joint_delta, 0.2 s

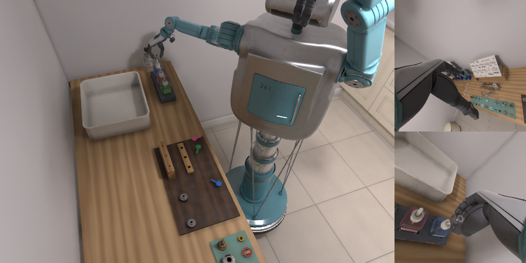R joints -51 24 92 64 73 -59 -35, -151 -754 174, 0 0 -100, 46 -89 0, 27, tips 15 25 124, 24 66 125, 6 68 125. L joints 152 -8 -58 20 65 -111 27, 415 60 867, 19 0 -98, -98 0 -19, 96, tips 15 12 123, 21 -106 124, 4 -106 125. Torso joints 436. Base. Camera 1007 134 1133, -59 -31 -75, -47 88 0

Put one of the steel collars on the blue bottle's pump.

R501501499497500501498485t501514497i499494498m500493497
